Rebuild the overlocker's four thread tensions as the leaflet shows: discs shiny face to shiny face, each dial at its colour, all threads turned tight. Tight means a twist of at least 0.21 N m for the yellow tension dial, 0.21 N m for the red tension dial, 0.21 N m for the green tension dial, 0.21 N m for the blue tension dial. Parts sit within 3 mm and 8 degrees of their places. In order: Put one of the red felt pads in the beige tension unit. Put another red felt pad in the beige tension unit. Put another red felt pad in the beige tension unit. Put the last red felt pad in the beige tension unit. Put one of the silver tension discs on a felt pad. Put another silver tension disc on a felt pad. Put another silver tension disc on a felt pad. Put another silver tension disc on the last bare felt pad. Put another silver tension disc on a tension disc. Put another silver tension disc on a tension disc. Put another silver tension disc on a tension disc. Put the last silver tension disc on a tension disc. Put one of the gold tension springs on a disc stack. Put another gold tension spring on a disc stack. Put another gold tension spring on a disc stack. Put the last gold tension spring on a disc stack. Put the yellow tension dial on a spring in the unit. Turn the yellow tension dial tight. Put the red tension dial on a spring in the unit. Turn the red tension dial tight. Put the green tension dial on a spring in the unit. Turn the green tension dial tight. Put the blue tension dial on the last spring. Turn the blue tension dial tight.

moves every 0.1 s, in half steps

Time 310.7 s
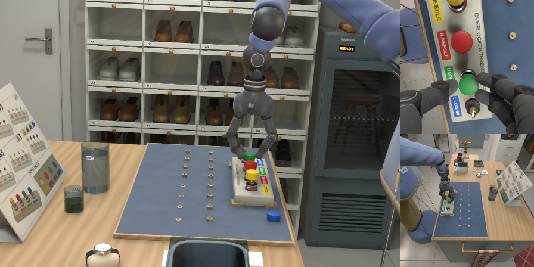C516 R542626639500600500403500523027t500474676i515523678m485523678e571488730

R501498498502518499500t500499500i500495500m500495500
R501498496501542502500t500504499i500498499m500497499
R501498496501572502500t500511496i500493497m500492497e502506508
R501498498500590500500t500519493i500489496m500486495
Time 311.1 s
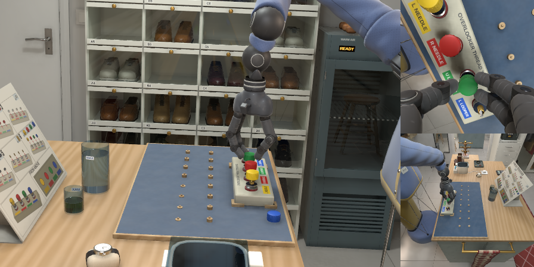C516 R541626639500600500415500552024t500475677i515521678m485522679e570489730

R501496496500596500500t500520492i500488495m500485494e500508506
R501496496500598500500i500487495m500484494
R501496496501596502500e500506506
R499496498501596502500m500483494
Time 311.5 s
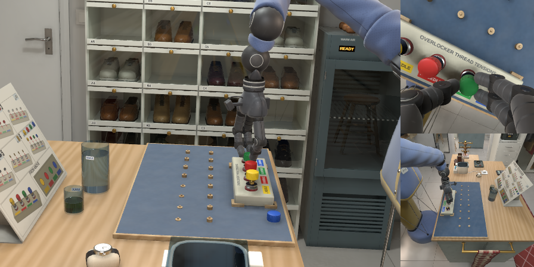C516 R541626639500600500470500596021t500477676i515520677m485522678e570490730

R499496498500596500500i500487496e502510506
R499496498500598500500
R499496498500598500500e502510506
R499496498500596500500
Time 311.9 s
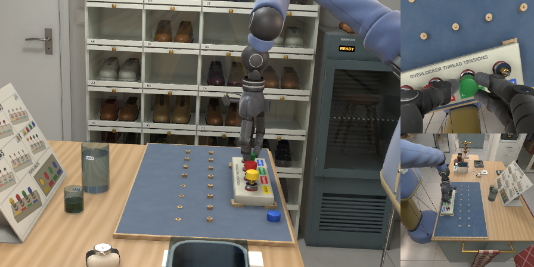C516 R541626639500600500542500591021t500477676i515520678m485522678e569491731

R499496498501596502500e502508506
R499496498501596502500
R499496498500598500500e502508506
R499498498500598500500
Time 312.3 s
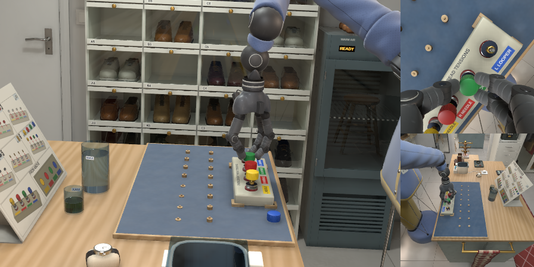C516 R540626639500600500592500540021t500477676i515520678m485522678e569492732

R499496498501596502500e502508508
R499496498501596502500
R501498498501598502500e502510508
R499496498500598500500
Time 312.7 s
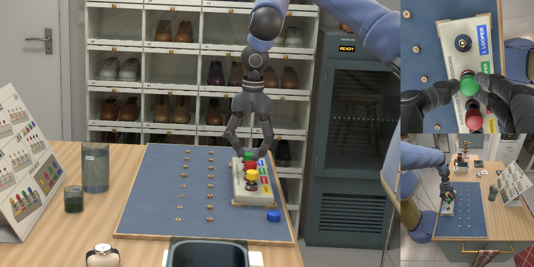C516 R541626640500600500595500469021t500477676i515520678m485522678e569493733

R499496498500596500500e502508508
R501498498501596502500
R501496498502598501500e500510506
R501496498501598502500e504508507
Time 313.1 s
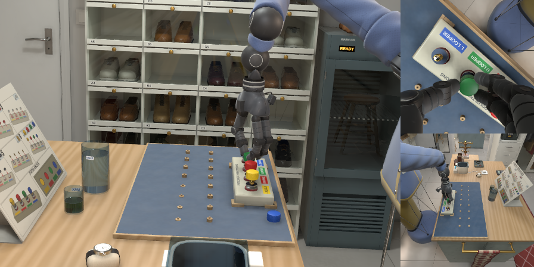C516 R541626640500600500550500414021t500477676i515520678m485522678e569494733

R501498498501596502500
R501498498501596502500e502508508
R499498498500598500500
R501496498502598499500e499506504
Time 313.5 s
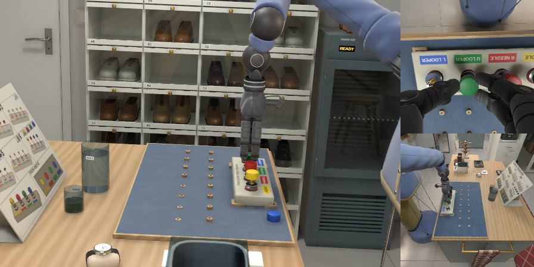C516 R541626640500600500480500402021t500477676i515520678m485522678e569496734

R501496498502596499500
R501498496502596501500e499504504
R501498498501598502500
R501496498501598502500e504504505
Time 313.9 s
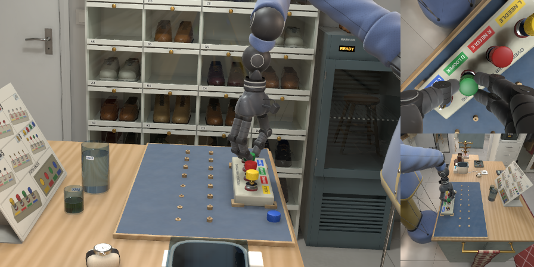C516 R542626640500600500420500440021t500477676i515520678m485522678e569497735

R499498498502590499500
R499498498502556499500
hold
hold
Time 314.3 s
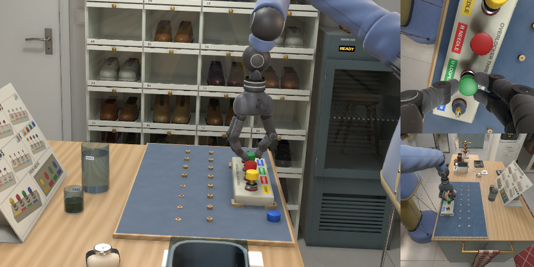C516 R542626639500600500402500479021t500477676i515519678m485521678e568497734

R502496499500500500500
hold
hold
R502498499500496500500t500514495i500491497m500488496
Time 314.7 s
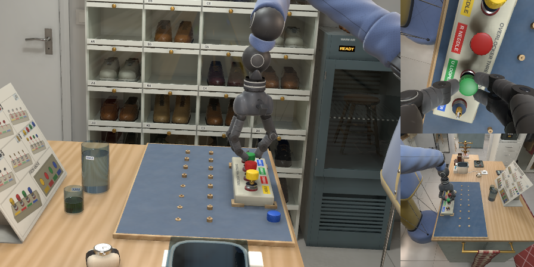C516 R542626639500600500402500480021t500477676i515520678m485521678e569497735

R502498499500494500500t500505499i500497499m500496499
R502496499502494499500t500499500i500501500m500501500
R502498499502492499500t500498500i500502500m500502500
R502498499500484500500t500497500i500503500m500503500
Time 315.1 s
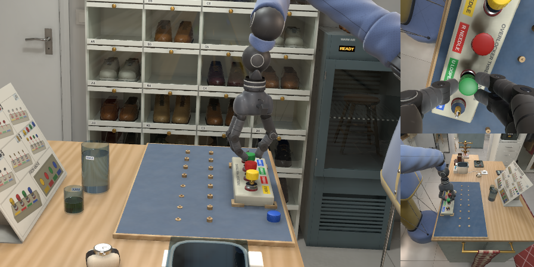C516 R542626639500600500403500476025t500475677i515521678m485523678e568497734

R502498499500472500500t500496500i500504500m500504500e506500505
R500498500500444500500t500495500i500507500m500505500
R500498500500418500500t500497500i500507500e503498503
R500496500500406500500t500499500i500504500
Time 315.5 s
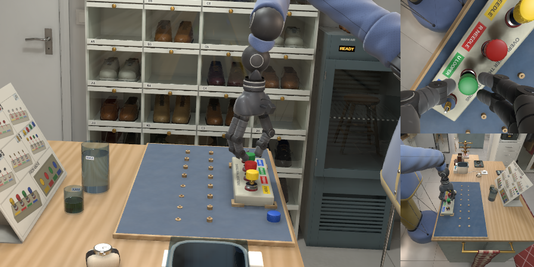C516 R541627640500600500420500440035t500470677i515528678m485528678e569496734

R501496498500404500500i500501500e503500503
R501498498500404500500
R499498498500406500500e503500503
R499498498500404500500
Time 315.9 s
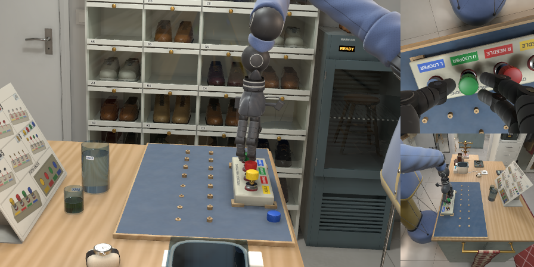C516 R541626640500600500479500402036t500470677i515529678m485528678e569495734

R499496498500404500500e502498501
R499498498500404500500
R499498496500404500500e502498501
R501498496500404500500
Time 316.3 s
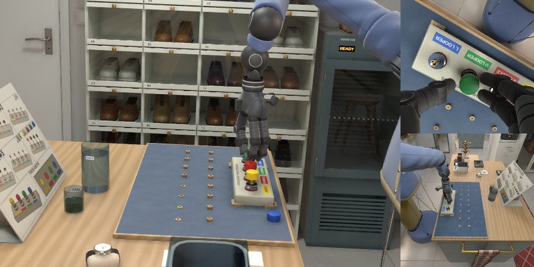C516 R540627640500600500550500413036t500470677i515529678m485528678e569494733

R501496496500404500500e504498501
R501498498500404500500
R501498496500404500500e502498501
R501498496500404500500
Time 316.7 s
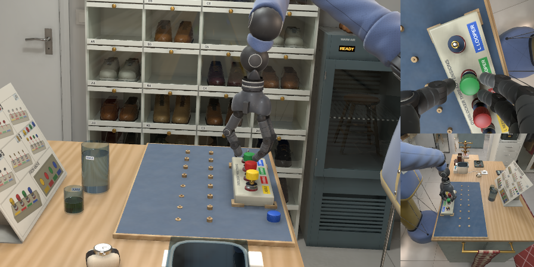C516 R540627640500600500595500468036t500470677i515529678m485528678e569493732

R503496495500406500500e500498500
R503498495500406500500
R503498497500404500500e502498501
R503498497500404500500
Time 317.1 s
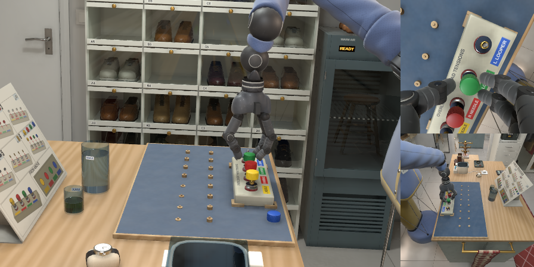C516 R540627639500600500593500538036t500470677i515529678m485528678e569492731

R503496495500404500500e502498501
R503498495500404500500
R503498497499404498500e505498503
R505498496499404498500
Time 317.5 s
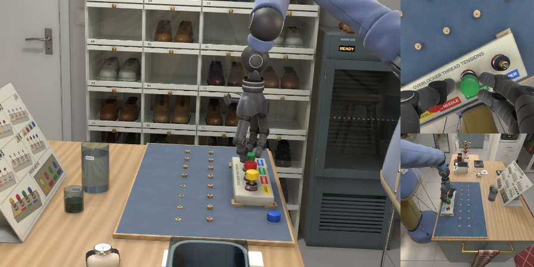C516 R541627639500600500544500590036t500470677i515529678m485528678e569491731

R505496496500404500500e503498503
R504496499500404500500e503498503
R504498499500404500500
R504498499500406500500e506500505
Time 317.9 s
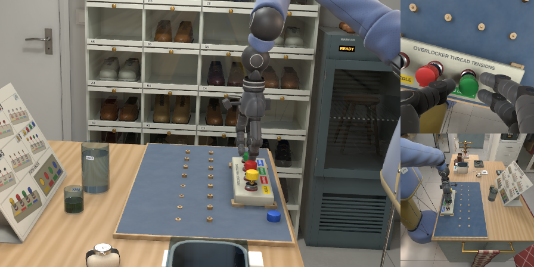C516 R541626639500600500473500596036t500470677i515529678m485528678e569490730

R504498499500406500500
R504496499499404498500e506498505
R504498499499404498500
R502498499500404500500e504498507
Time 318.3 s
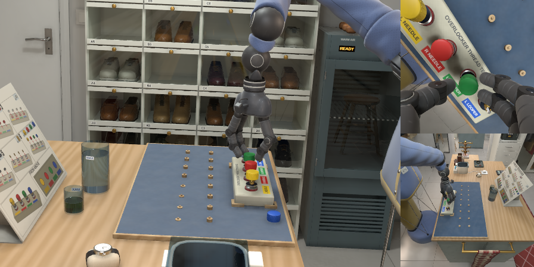C516 R542626639500600500417500555036t500470677i515529678m485528678e570489730

R502498499500424500500t500505500i500495500m500494500
R502496499500460500500
Rt500505500i500495500
Rt500505500i500495500m500494500
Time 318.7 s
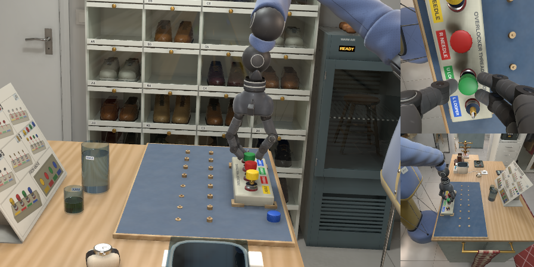C516 R542626639500600500402500522027t500474677i515524678m485523678e570489730

R501498498500510500500t500500499i500495500m500494500
R501498496500520500500t500499500i500495500m500499500
R501498496500540500500t500505498i500498499m500496498e501502504
R503498495500568500500t500514496i500494497m500491496
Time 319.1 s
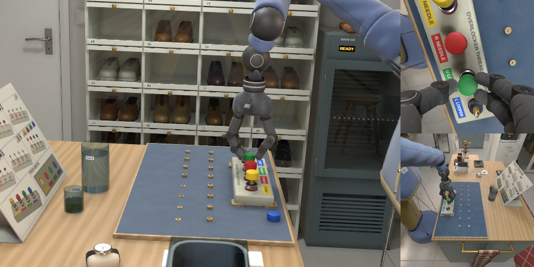C516 R541626639500600500407500538025t500474677i515521678m485522679e570489730

R503498495501588502500t500521493i500489496m500485495e500508506
R501498496501594502500t500520492i500487495m500484494
R499496496500594500500m500483494e502508506
R499496498500594500500
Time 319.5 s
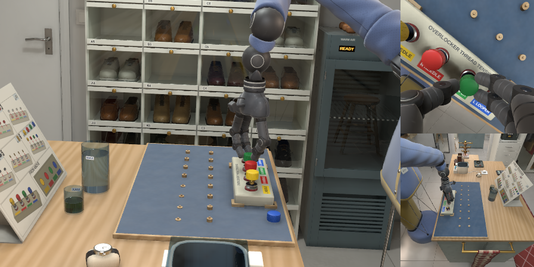C516 R541627639500600500451500587021t500477676i515521677m485522678e570490730

R499496498500594500500t500518493e502508506
R499496498500594500500
R499496498502594501500e498508507
R499496498502594501500e499506504
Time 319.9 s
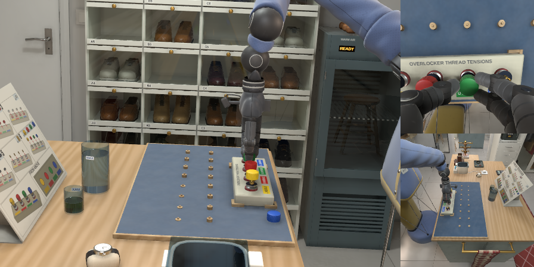C516 R541627639500600500520500598021t500477676i515521677m485522678e569491731

R499496498501594502500
R499496498500594500500e503510511
R499496498500594500500
R499496498501594502500e502506508
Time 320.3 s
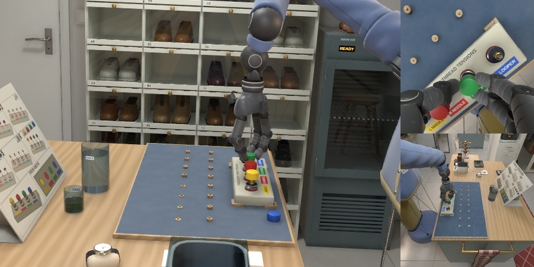C516 R540627639501600500579500562021t500478676i515521677m485522678e569492731

R501496498501594502500
R501496498500592500500e502508508
R500496500500594500500
R502496499502594501500e500510508
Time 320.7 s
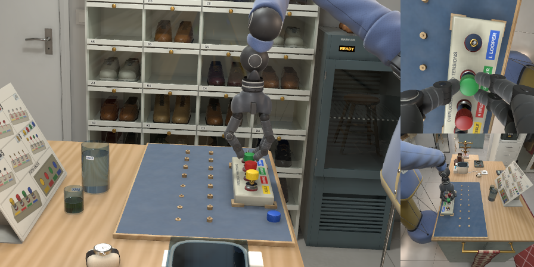C516 R540627640500600500600500496021t500478676i515521677m485522678e569493732

R501496498502594501500e500508508
R501496498500594500500e505506509
R501496498500594500500
R501496498501594502500e503508510
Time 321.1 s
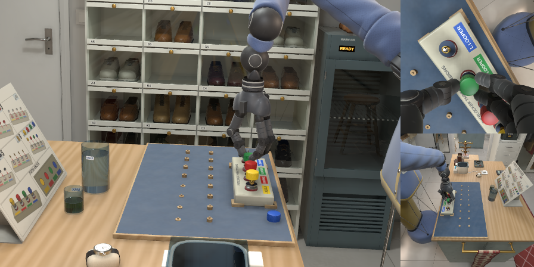C516 R541627640501600500574500432021t500477676i515521677m485522678e569494733

R501496498501594502500
R501496498501594502500e503508510
R501496498500596500500
R501496498500594500500e504506505
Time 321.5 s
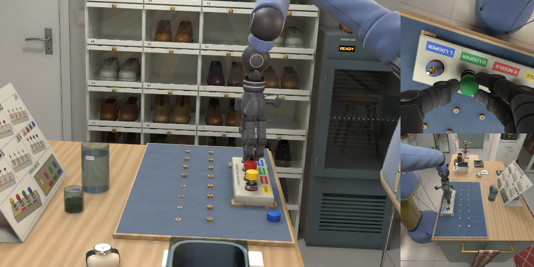C516 R541627640500600500512500401021t500477676i515521677m485522678e569495734

R501496498500594500500
R501496496502596501500
R501496496502596499500e499506504
R501496498500586500500
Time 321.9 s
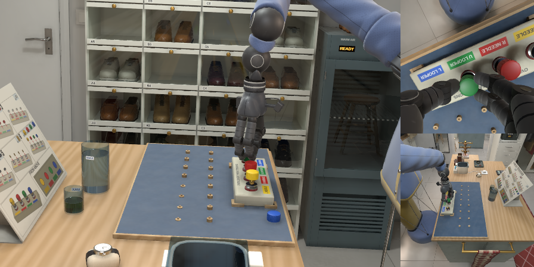C516 R542627640501600500446500416021t500477676i515519677m485522678e569496734

R498496499501554502500i500490497m500481493
R498496501
hold
hold
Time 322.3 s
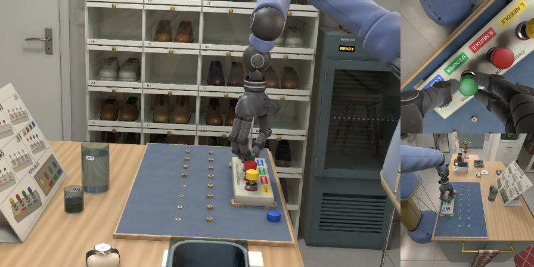C516 R542627640500600500428500430021t500477676i515519677m485522679e569496734

R498496501500498500500t500513496i500493498m500487496
R498496501500494500500t500504499i500498500m500496499
R498496501501492502500t500499500i500501500m500501500
R498498501502492501500t500498500i500502500m500502500
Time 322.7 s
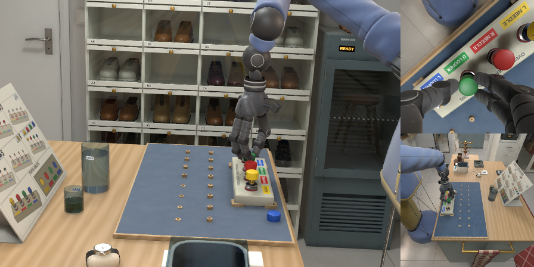C516 R542626640500600500432500427024t500475677i515520678m485524679e569497735

R500498500t500497500i500503500m500503500
Rt500496500i500505500m500505500
R502498499500500500500t500495500i500507500
Rt500497499i500507500m500503499e506500505
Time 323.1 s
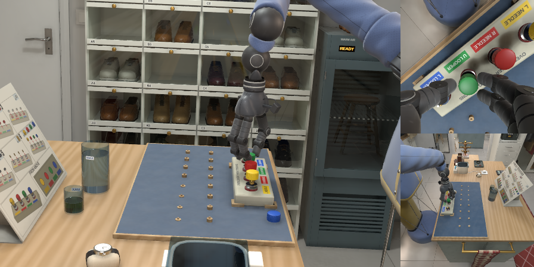C516 R541627640500600500432500426034t500470677i515526678m485528679e569496734

hold
Rt500500499i500502501
R501496498t500500501
Ri500499500
R501490498500498500500t500500501
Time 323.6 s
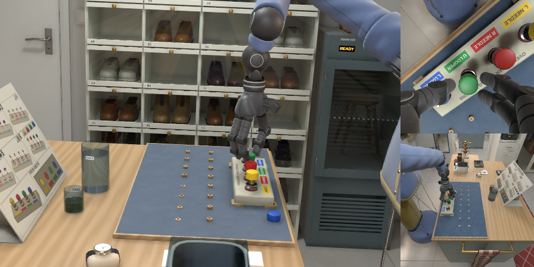C516 R541626640500600500432500426037t500470677i515529678m485529678e569496734

R503474497500496500500
R505458482500484500500
R508446458500462500500e503462474
R512450429500440500500e484456448
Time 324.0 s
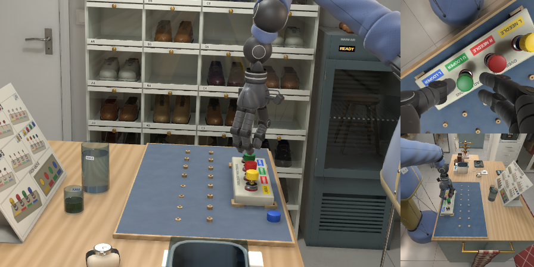C516 R542619636500600500444500417036t500470677i515528678m485529678e570490731

R516466407500426500500e464462429
R518486401500418500500e452474418
R517498403499414498500e450482417
R518506407499412498500e452490416
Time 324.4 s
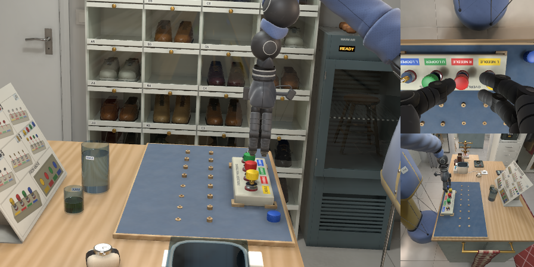C516 R545615616500600501500501400036t500470677i515528678m485529678e561482712

R518512409498412499500e454496416
R518518409498414499500e451502414
R518524407498414501500e449506409
R517532405498414501500e450514404
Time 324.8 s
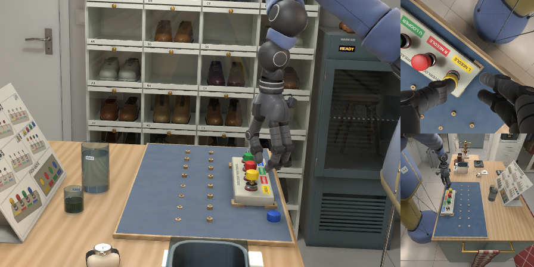C516 R548619596500600501561501421036t500470677i515528678m485529678e550481691

R517542405498418499500e451522400
R514550416498432499500
R513556433498452501500
R509552455498474501500
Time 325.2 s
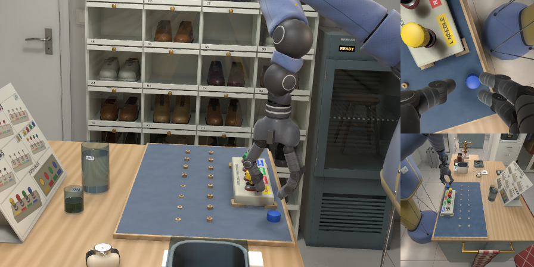C516 R551630578500600501592500461036t500470677i515528678m485529678e539486669

R506538477498490501500
R504522493
hold
hold
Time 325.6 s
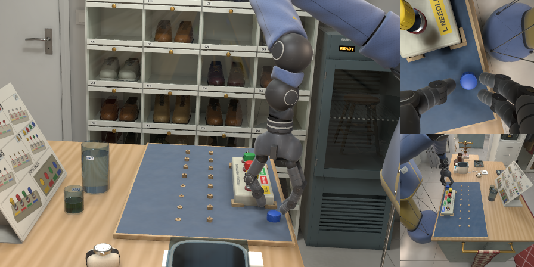C516 R552636575500600500594500466036t500470677i515528678m485529678e536491665

hold
hold
hold
R499500496
hold
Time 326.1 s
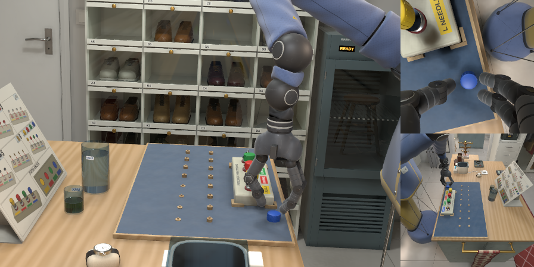C516 R552636575500600500594500465036t500470677i515528678m485529678e535491665

R501498498
hold
hold
R503508497e497504497
R503518497
